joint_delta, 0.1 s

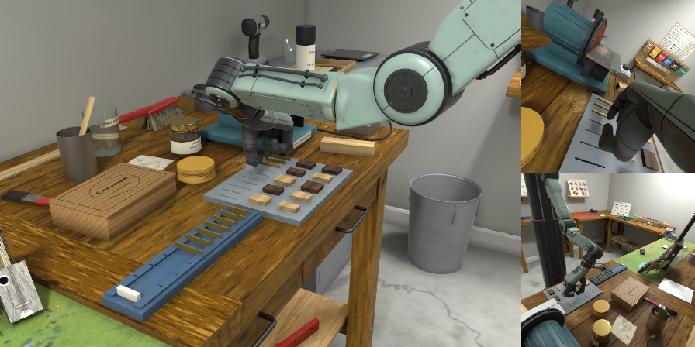R joints 3 36 54 -44 -86 96, 717 -181 41, 10 -12 -99, -9 -99 11, 2, tips 22 41 129, 24 72 131, 8 53 89, -13 48 79. Torso joints 770. Base. Camera 151 649 463, 52 -75 -41, -83 -56 -2

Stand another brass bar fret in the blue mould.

R528521452496542502501t500500500i501499500m500500499r500500500 B500500500
